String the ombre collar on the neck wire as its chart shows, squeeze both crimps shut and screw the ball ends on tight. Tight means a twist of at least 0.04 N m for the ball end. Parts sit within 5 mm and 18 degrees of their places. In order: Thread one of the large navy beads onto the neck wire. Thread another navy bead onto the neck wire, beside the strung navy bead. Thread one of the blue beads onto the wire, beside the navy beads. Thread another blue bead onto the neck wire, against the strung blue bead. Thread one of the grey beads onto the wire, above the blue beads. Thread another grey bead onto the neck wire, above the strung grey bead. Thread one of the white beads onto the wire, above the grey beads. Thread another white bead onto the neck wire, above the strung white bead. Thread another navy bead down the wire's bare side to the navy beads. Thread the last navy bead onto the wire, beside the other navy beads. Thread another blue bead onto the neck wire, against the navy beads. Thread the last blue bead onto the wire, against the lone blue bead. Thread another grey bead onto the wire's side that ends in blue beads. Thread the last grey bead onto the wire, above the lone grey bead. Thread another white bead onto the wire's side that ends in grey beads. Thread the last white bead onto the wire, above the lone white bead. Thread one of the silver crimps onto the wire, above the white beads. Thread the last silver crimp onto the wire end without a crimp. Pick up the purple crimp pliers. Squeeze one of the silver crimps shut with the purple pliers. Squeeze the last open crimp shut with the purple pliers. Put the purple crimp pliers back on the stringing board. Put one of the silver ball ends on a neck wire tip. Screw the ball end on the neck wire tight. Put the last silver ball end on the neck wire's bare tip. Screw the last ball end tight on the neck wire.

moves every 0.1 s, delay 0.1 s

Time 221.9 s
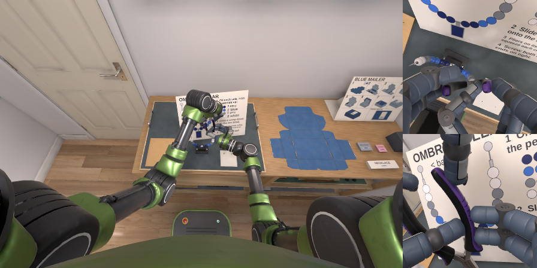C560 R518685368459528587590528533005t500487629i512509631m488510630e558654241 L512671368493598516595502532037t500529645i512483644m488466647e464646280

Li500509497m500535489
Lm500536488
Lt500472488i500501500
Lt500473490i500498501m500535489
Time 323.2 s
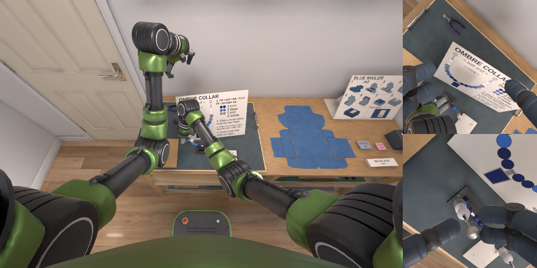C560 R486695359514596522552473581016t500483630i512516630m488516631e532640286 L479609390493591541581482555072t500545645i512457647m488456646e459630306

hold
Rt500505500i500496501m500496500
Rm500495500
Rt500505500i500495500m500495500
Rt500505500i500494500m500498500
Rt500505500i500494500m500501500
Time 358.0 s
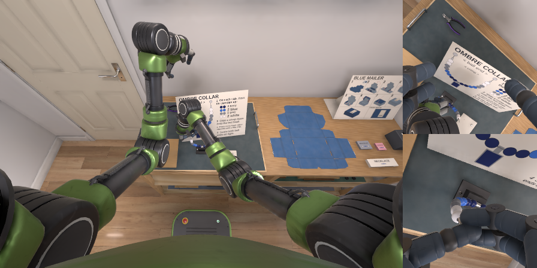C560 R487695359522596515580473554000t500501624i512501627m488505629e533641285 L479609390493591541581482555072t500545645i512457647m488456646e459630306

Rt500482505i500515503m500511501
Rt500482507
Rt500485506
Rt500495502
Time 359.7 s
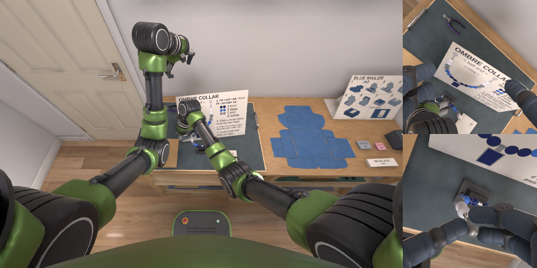C560 R487695359522596515580473554004t500489630i512507631m488513631e533641286 L479609390493591541581482555072t500545645i512457647m488456646e459630306

Rt500515490i500493494m500487493
Rt500520485i500488491m500483490
Ri500490493m500483490
Rt500514490m500481489
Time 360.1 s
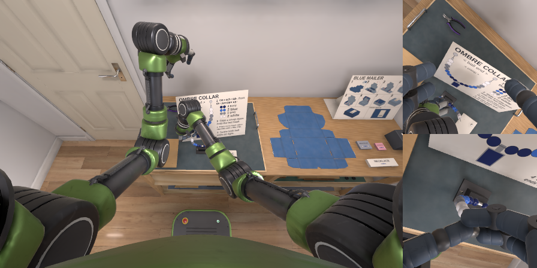C560 R487695359522596515580473554000t500495625i512500626m488512631e533641286 L479609390493591541581482555072t500545645i512457647m488456646e459630306

Rt500513492
hold
Ri500493496m500480488
hold
R501500499500506500500
R501500500500518500500
R502500501501530500500
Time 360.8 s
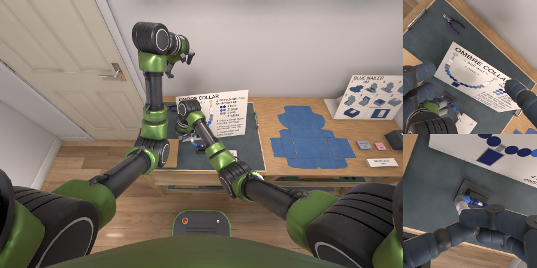C560 R487695359523596514581473552000t500495626i512500626m488512631e533641286 L479609390493591541581482555072t500545645i512457647m488456646e459630306

R503500501501537500500
R503501500501534501500
R502501500500522501500t500513492m500480487
hold
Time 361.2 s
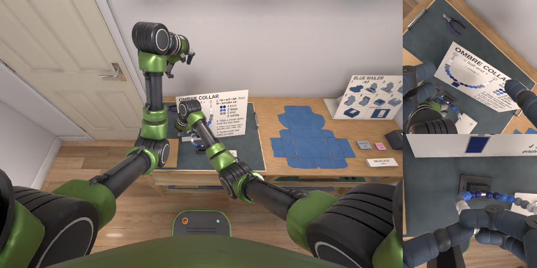C560 R487695359527596505595473517000t500495626i512500626m488511631e533641285 L479609390493591541581482555072t500545645i512457647m488456646e459630306

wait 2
Rt500511494i500494496m500483489
Rt500505498i500497499m500492496
Rt500499500i500501500m500500501
Rt500498500i500502500m500502500
Rt500497499i500503499m500503499
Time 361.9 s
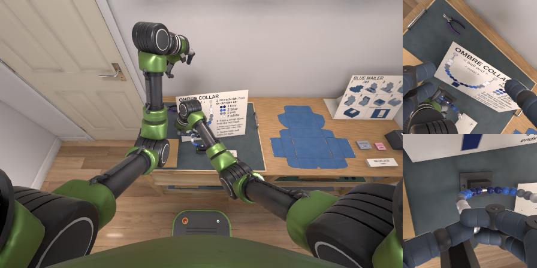C560 R487695360526596502596473509000t500494627i512501627m488511631e534641285 L479609390493591541581482555072t500545645i512457647m488456646e459630306

Rt500497500i500504500m500504500
R501501499t500492502i500511502m500507500
Rt500490503i500511503m500506500
Rt500492503i500509503m500503500
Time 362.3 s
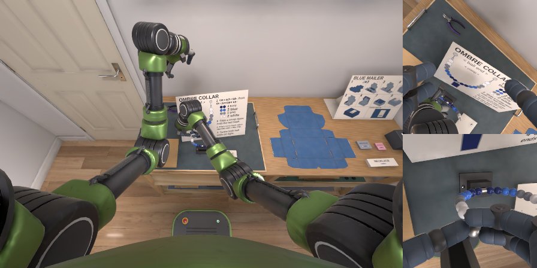C560 R488696359527596502596473509004t500490626i512506627m488516631e534641285 L479609390493591541581482555072t500545645i512457647m488456646e459630306

Rt500497502i500505502m500498500
hold
hold
hold
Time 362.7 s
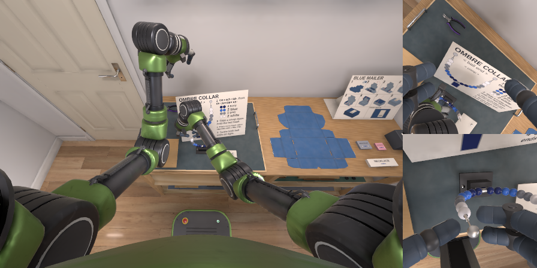C560 R488696359526596502596473509016t500483629i512515630m488517631e534641285 L479609390493591541581482555072t500545645i512457647m488456646e459630306

R501499499
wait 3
Rt500505500i500496500m500495500
hold
Rt500505500i500496500m500495500
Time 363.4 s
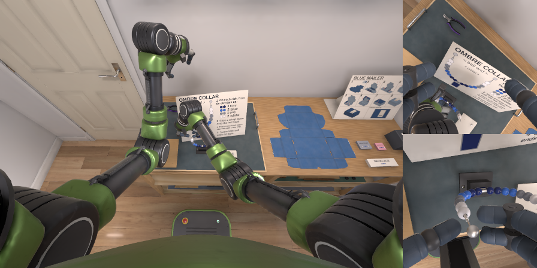C560 R488695359526596502596473509014t500484630i512514630m488515631e534641285 L479609390493591541581482555072t500545645i512457647m488456646e459630306

Rt500505500i500496500m500495500
Rt500505500i500496501m500501500
Rt500499500i500496501
Rt500499499i500495500m500500499
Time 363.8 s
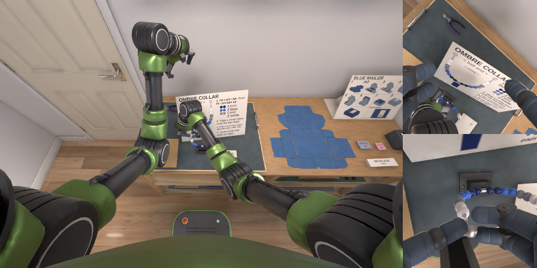C560 R488695359526596502596473509004t500490630i512509630m488512631e534641285 L479609390493591541581482555072t500545645i512457647m488456646e459630306

Rt500507496i500496497m500493497
Rt500515490i500492494m500488494
Rt500520485i500488491m500483490
hold
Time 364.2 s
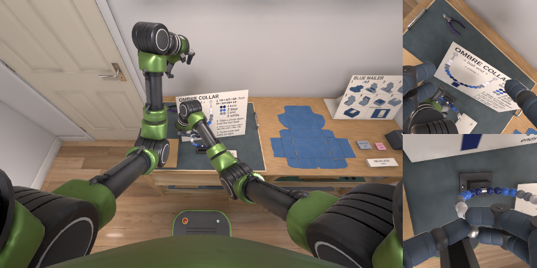C560 R488695359526596502596473509000t500493628i512504628m488513631e534641285 L479609390493591541581482555072t500545645i512457647m488456646e459630306

Rt500515489i500492495m500481489
Rt500511493i500495497m500483490
Rt500507496i500498499m500485492
Rt500504499i500500501m500488494
Rt500506498i500498500m500487493
R501501499500503500500t500509495i500495497m500484491
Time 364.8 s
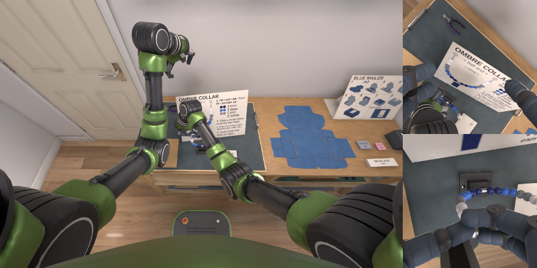C560 R488695359526596502596474509000t500495626i512501627m488512631e534641285 L479609390493591541581482555072t500545645i512457647m488456646e459630306

R501501499500510500500t500511493i500494496m500483490
R502501499500519500500t500513491i500493495m500482488
R503501499500528500500i500492495m500481488
R503501499501532500500t500514491
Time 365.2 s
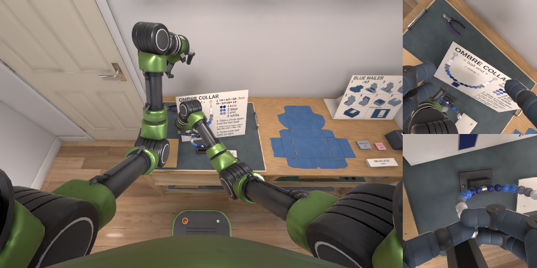C560 R488695359526596499596474498000t500495626i512501627m488512631e534641285 L479609390493591541581482555072t500545645i512457647m488456646e459630306

R503500499501530500500m500480487
R500500498500523500500t500512491i500491495m500486492
R498499499500514500500t500511492i500490495m500488494
Rm500488494
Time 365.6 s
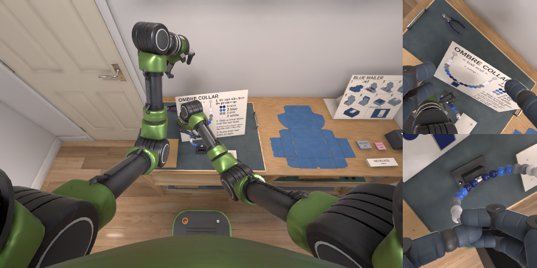C560 R489696359525596490590474465000t500502623i512501626m488505627e534642284 L478609390492591541581482555072t500545645i512457647m488456646e458630306

Ri500489494
Rm500487493
Rt500511491
Ri500489494
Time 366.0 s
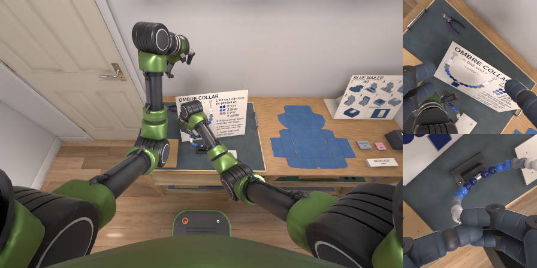C560 R489695359524596489588473460000t500503624i512500627m488505628e534642284 L478609390493591541581482555072t500545645i512457647m488456646e459630306

Rt500503496i500496497m500493496
Rt500490502i500508501m500504500
Rt500483505i500515503m500510502
Rt500482506m500511503
Rt500484506i500510503m500510502
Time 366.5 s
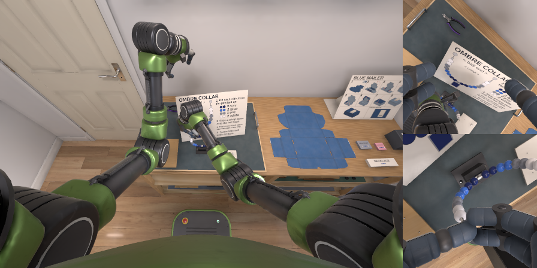C560 R489695360524596489588474460000t500493626i512509629m488511630e534642284 L478609390493591541581482555072t500545645i512457647m488456646e459630306

Rm500507500
Rt500498501m500502500
Rm500499500
Rt500501499m500497500
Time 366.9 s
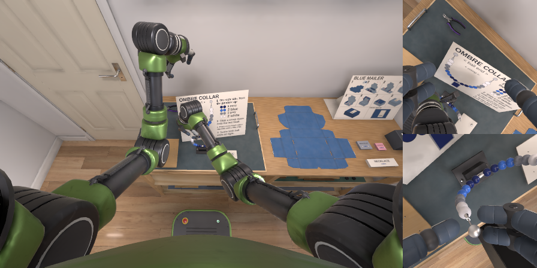C560 R488696359524596489588473460018t500482630i512515630m488518631e534642284 L479609390493591541581482555072t500545645i512457647m488456646e459630306

hold
hold
R500499498500498500500
R500499498501491500500
R500499498501481500500
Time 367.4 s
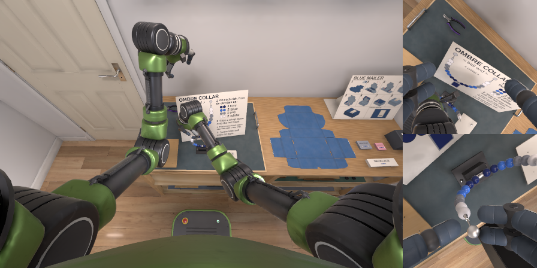C560 R488695359524596489588473460015t500483629i512515630m488516631e534642284 L479609390493591541581482555072t500545645i512457647m488456646e459630306

R499500498500469500500
R499500498500460500500
R498499498500455500500
R498499498500454500500
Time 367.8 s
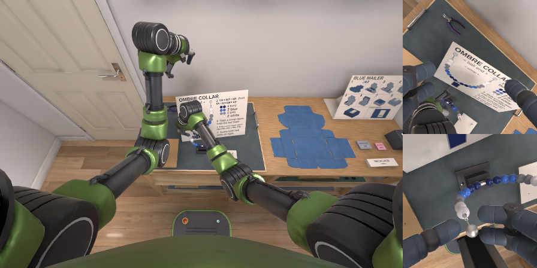C560 R488696359527596498596473492015t500483629i512515630m488516631e534642284 L479609390493591541581482555072t500545645i512457647m488456646e459630306

R498499498500454500500
R499499497500455500500
R499499497499461500500
R500499497499469500500
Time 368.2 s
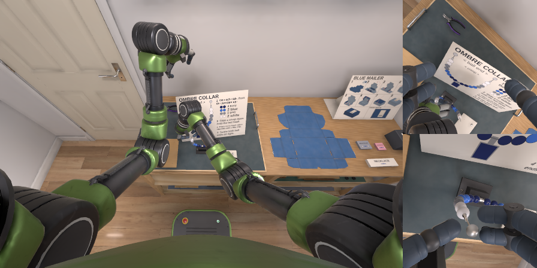C560 R487695359523596514585473546015t500483629i512515630m488516631e533641285 L479609390493591541581482555072t500545645i512457647m488456646e459630306

R500499498499481500500
hold
R500499499500498500500
hold
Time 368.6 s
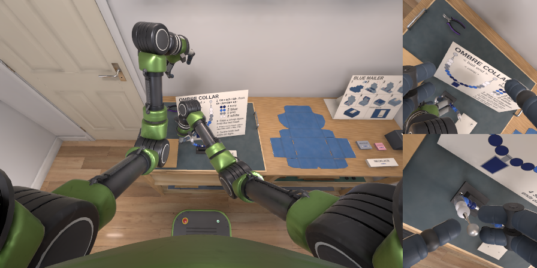C560 R487695358519596519568474568015t500483629i512515630m488516631e533641285 L479609390493591541581482555072t500545645i512457647m488456646e459630306

hold
R501500500500506500500
R501500500500510500500
R500500500500509500500
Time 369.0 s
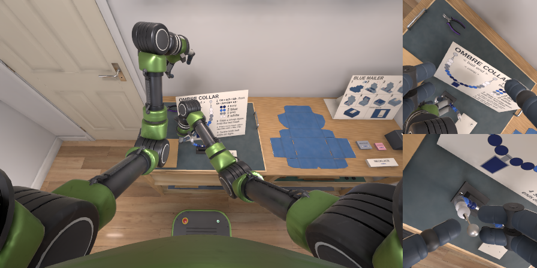C560 R487696359519596518570473566015t500483629i512515630m488516631e533641285 L479609390493591541581482555072t500545645i512457647m488456646e459630306

hold
R500499499
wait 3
R501499499t500504500i500496500m500496500
Ri500495500m500495500
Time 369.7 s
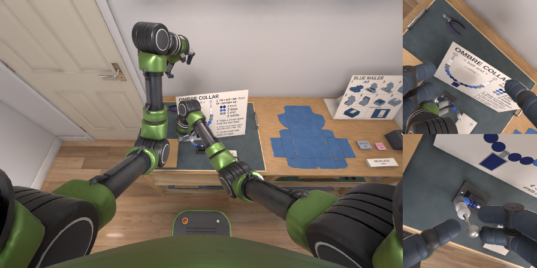C560 R487696359520596517574473561015t500483629i512515630m488516631e533641286 L479609390493591541581482555072t500545645i512457647m488456646e459630306

Rt500504500i500495500m500495500
Rt500504500i500495500m500495500
Rt500504501i500495500m500500499
Rt500499500i500495500m500501499
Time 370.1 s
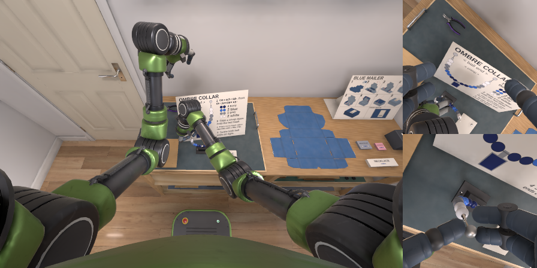C560 R487695359520596517574473561006t500488629i512510631m488511631e533641286 L479609390493591541581482555072t500545645i512457647m488456646e459630306

Rt500500499i500500499m500498499
Rt500508495i500496497m500491497
Rt500516489i500491493m500486493
Rt500519485i500487491m500483490
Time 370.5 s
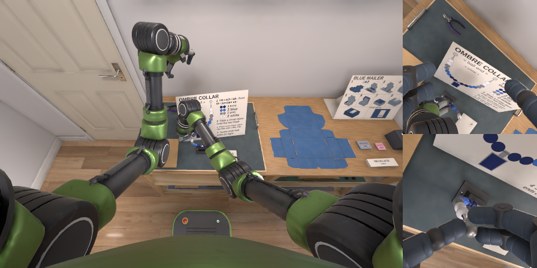C560 R487695359520596517574473562003t500489629i512506629m488511631e533641286 L479609390493591541581482555072t500545645i512457647m488456646e459630306

R501500499500505500500t500515489i500490494m500483489
R502500500500525500500t500513491m500481488
R503500501500547500500t500512492
R503500501501562500500
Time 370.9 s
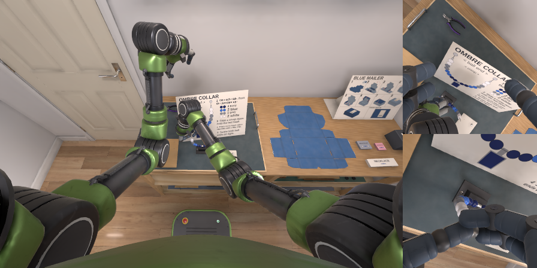C560 R487695359522596515580473554000t500494625i512499625m488511631e533641286 L479609390493591541581482555072t500545645i512457647m488456646e459630306

R503500500501564500500t500513492
R502501499501545501500
R502501499501523501500
R502501500t500513491i500493497m500486493
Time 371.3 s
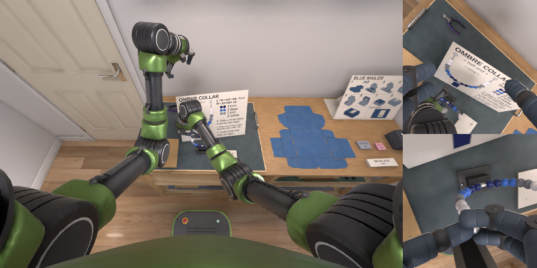C560 R488695359527596497596473488000t500495625i512499625m488507629e534642284 L479609390493591541581482555072t500545645i512457647m488456646e459630306

R503501500500501500500t500510494i500493498m500495500
Rt500508496i500495499m500497501
R503501500t500506497i500496499m500498501
Rt500506498i500496499m500499501
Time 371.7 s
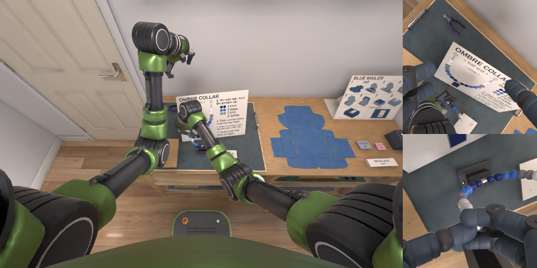C560 R488695359526596495595473482000t500497625i512501627m488499626e534642284 L479609390493591541581482555072t500545645i512457647m488456646e459630306

Rt500501499i500501500m500503502
Rt500493502i500509502m500511504
Rt500487503i500514502m500515504
Ri500513503m500516505
Rt500492502i500511503m500517505
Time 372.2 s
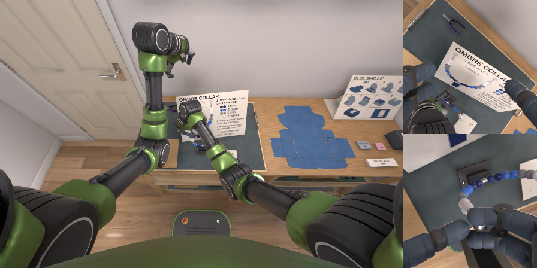C560 R488695359526596495595473482001t500488628i512508628m488505626e534642284 L479609390493591541581482555072t500545645i512457647m488456646e460630306

Ri500510503m500516506
Ri500509503m500516506
Ri500509503m500515506
Ri500508503m500515506
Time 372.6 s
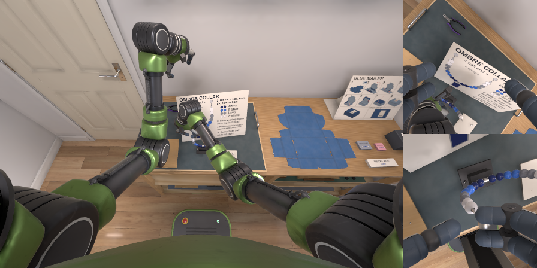C560 R487695359526596495595473482013t500483629i512515629m488512627e534642284 L479609390493591541581482555072t500545645i512457647m488456646e460630306

Ri500504502m500512505
Ri500498500m500497500
Ri500496499m500492498
Ri500496499m500491497
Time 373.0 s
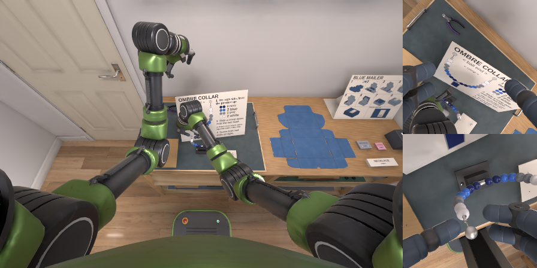C560 R488696359526596495595473482021t500483629i512520632m488523633e533642284 L478609390493591541581482555072t500545645i512457647m488456646e459630306

hold
hold
Rt500499501i500501500m500501500
Rt500499500i500501500m500501500
